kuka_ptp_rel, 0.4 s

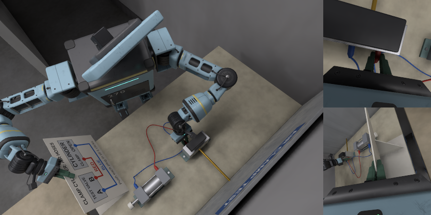R joints 92 94 -72 119 -63 51 8, 433 -362 238, 45 58 -68, 29 -82 -50, 3. L joints 101 46 -104 124 56 -81 -77, 433 207 57, 31 11 -94, 34 -94 0, 15. Torso joints 472. Base. Camera 690 63 1134, -43 8 -90, 35 93 -8

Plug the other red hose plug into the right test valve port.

R: PTP_REL {A1 0.11, A2 -0.05, A3 0.13, A4 0.00, A5 -0.03, A6 0.11, A7 0.13}
R: GRIP(0.5)
L: PTP_REL {A1 1.50, A2 -0.08, A3 -1.17, A4 0.26, A5 0.63, A6 0.49, A7 0.51}
L: GRIP(30.3)
